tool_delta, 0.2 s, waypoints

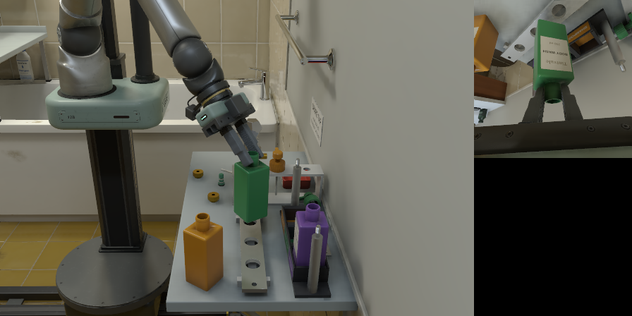R 30 381 792, 52 75 -40, 61 0 79, 24. Camera 572, 0 44 90, 100 0 0

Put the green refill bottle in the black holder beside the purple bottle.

R482501509488499487491
